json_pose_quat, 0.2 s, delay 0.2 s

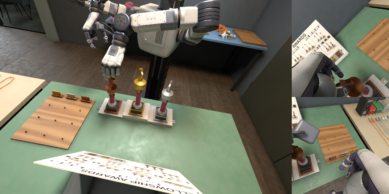R 480 -149 1086, -8 41 -91, 88 -40 -26, 34, tips 16 13 124, 15 80 126, 6 44 74, -10 40 66, -21 39 59. L 599 6 1022, 0 0 -100, -99 -15 0, 11, tips 15 -29 125, 16 -65 125, 7 -43 74, -10 -40 66, -21 -39 60. Base. Camera 1009 351 1417, -67 -26 -69, -46 88 12
{"right": {"position": [0.480, -0.149, 1.086], "rotation": [0.202, -0.833, -0.510, -0.075], "gripper": 0.034, "thumb": [0.016, 0.013, 0.124], "index": [0.015, 0.080, 0.126], "middle": [0.006, 0.044, 0.074], "ring": [-0.010, 0.040, 0.066], "little": [-0.021, 0.039, 0.059]}, "left": {"position": [0.599, 0.006, 1.022], "rotation": [0.001, 0.759, -0.651, 0.001], "gripper": 0.011, "thumb": [0.015, -0.029, 0.125], "index": [0.016, -0.065, 0.125], "middle": [0.007, -0.043, 0.074], "ring": [-0.010, -0.040, 0.066], "little": [-0.021, -0.039, 0.060]}, "base": [0.000, 0.000, 0.000]}

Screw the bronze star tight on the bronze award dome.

{"right": {"position": [0.479, -0.149, 1.086], "ring": [-0.010, 0.040, 0.065], "little": [-0.022, 0.039, 0.059]}, "left": {"position": [0.598, 0.006, 1.016], "rotation": [0.000, 0.564, -0.826, 0.000], "gripper": 0.010, "middle": [0.007, -0.044, 0.074]}}
